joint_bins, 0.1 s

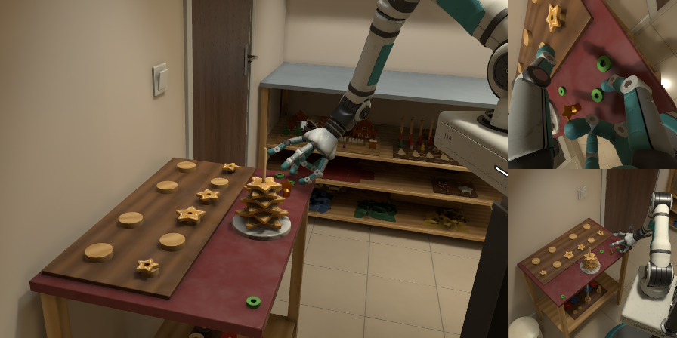R joints 72 55 104 -106 -42 -112, 372 -439 37, 64 12 -76, -70 48 -53, 84, tips 0 -93 146, 35 -11 147, -12 -17 93, -22 29 147, -86 -28 147. Torso joints 793. Base. Camera 684 790 566, -14 -91 -38, -99 14 4

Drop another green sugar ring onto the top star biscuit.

127 130 127 130 129 127 136 128 128 128 128 128 128 128 128 128 128 128 128 128 128 128 128 128 128 128
